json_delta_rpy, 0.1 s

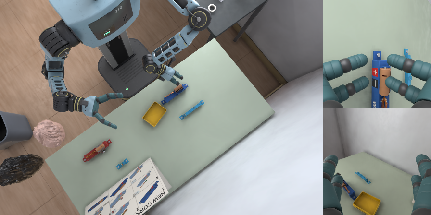R 424 -222 330, 74 67 -8, 67 -74 4, 112, tips 19 -66 131, 19 66 131, -19 66 131, -19 -66 131. L 437 130 53, 58 46 -67, 77 -3 64, 23, tips 19 20 109, 19 -20 109, -19 -19 109, -19 19 109. Base. Camera 625 -145 1221, -11 8 -99, 62 78 0

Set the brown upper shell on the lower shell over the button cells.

{"left": {"position": {"x": 2.6, "y": -2.1, "z": 0.2}, "rotation": {"roll": 0.2, "pitch": -1.2, "yaw": 0.2}}}
